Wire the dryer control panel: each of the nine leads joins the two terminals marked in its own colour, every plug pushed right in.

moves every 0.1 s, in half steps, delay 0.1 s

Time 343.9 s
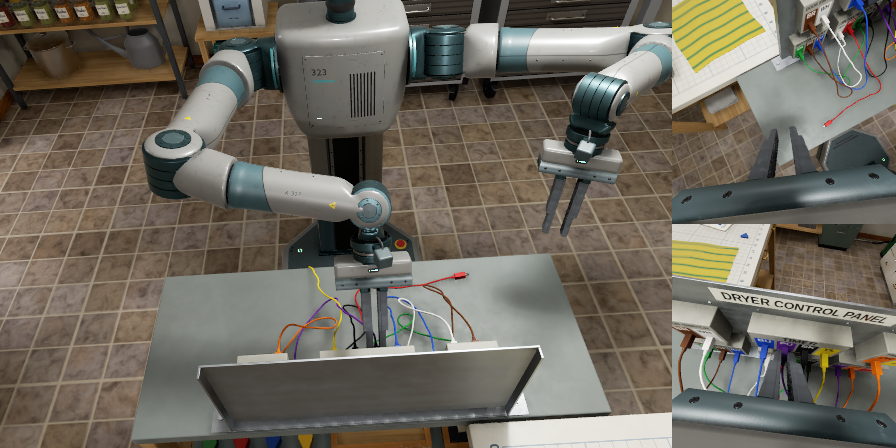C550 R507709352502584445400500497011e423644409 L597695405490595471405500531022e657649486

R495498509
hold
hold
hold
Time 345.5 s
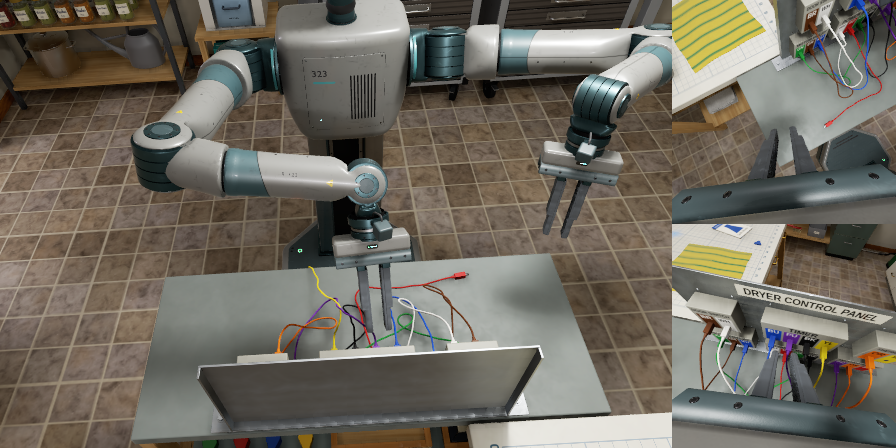C550 R510702363510582443401500483022e418638411 L597696404490595471405500531022e657649487

R539490556500452500500
R540496554502452501500
R541500550502452501500
R540502548500452500500
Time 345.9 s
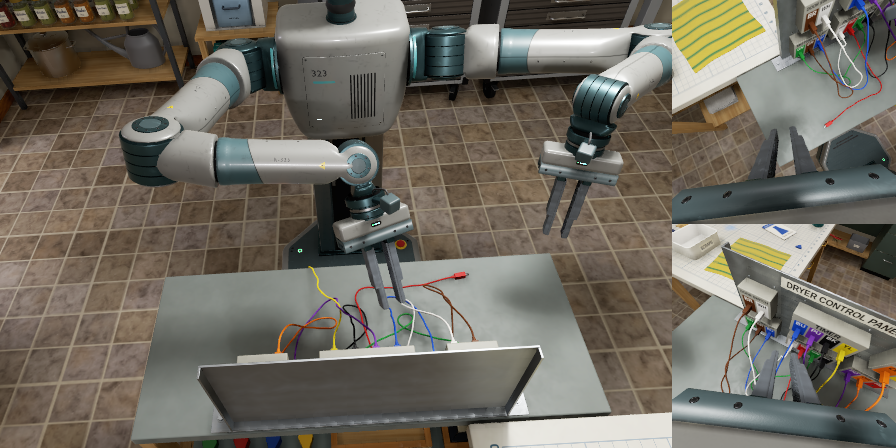C550 R517700372525582448410500456022e415638412 L597696404490595471405500531022e657649487

R542502548501452498500
R543502551501452498500
R545502551500452500500e499512497
R546506554500452500500e508512496
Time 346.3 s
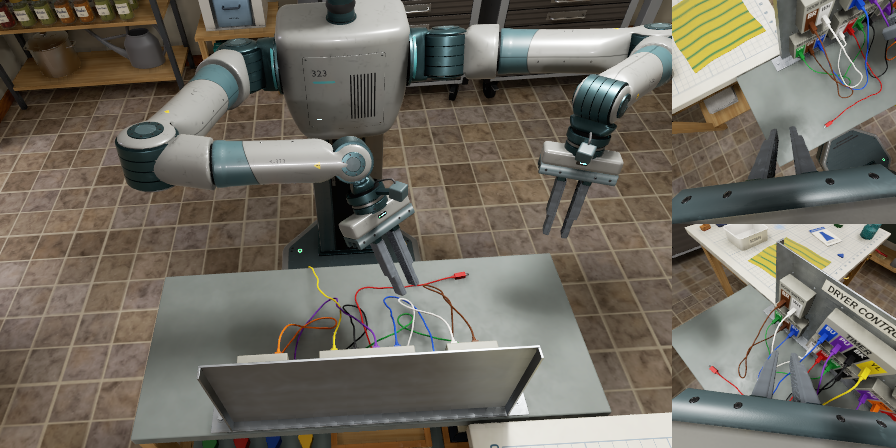C550 R525701380539582458427500432022e414641411 L597696404490595471405500531022e657649487

R549510557500452500500
R553514560501452498500
R554522563501452498500
R558532564500452500500
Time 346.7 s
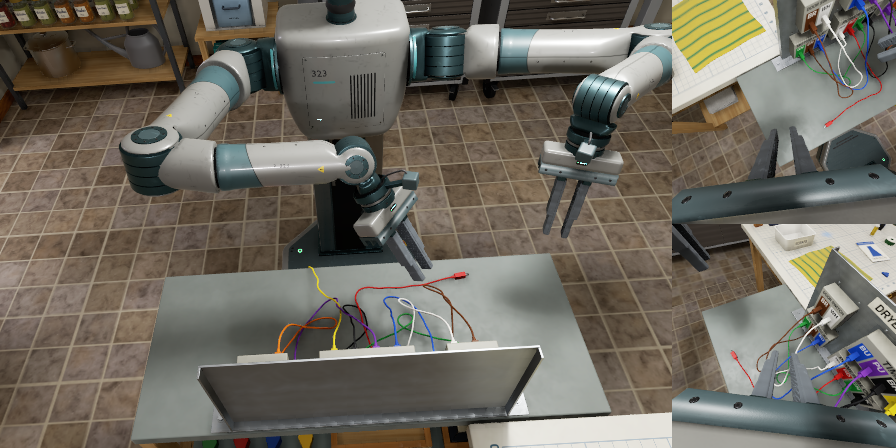C550 R534703390550582471450500413022e416644410 L597696404490595471405500531022e657649487

R560548569500452500500
R566564573500452500500
R567578575501452498500e557562486
R567590575501452498500
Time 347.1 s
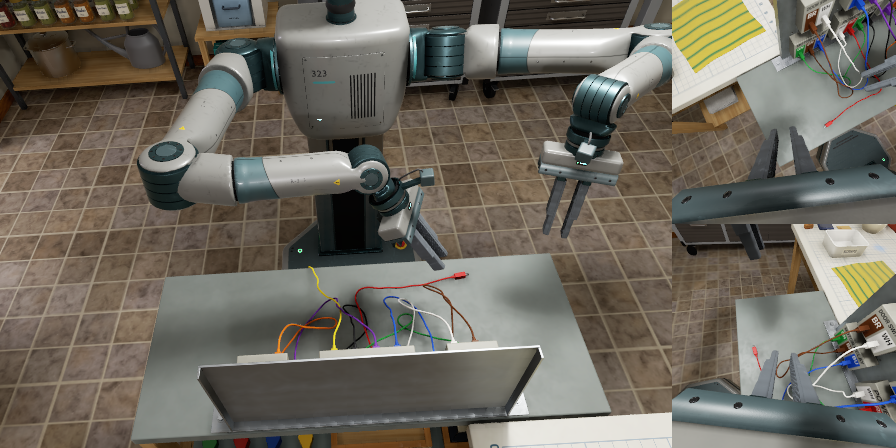C550 R545712402555582487477500403022e424653408 L597696404490595471405500531022e657649487

R562596571500454500500
R552596562500456500500
R538578545500462500500
R522560530501468498500
